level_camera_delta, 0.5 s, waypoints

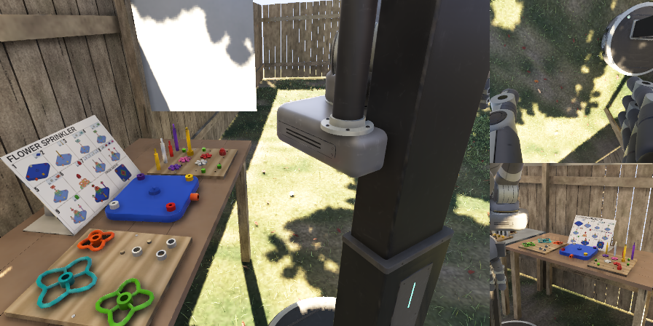R 767 309 1008, 0 100 0, -88 0 -47, 152, tips 0 -92 176, 30 90 178, 0 90 178, -30 90 178. Base. Camera 559, -2 43 90, 100 5 0

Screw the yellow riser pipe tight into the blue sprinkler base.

R499501501500500500500 B576500502
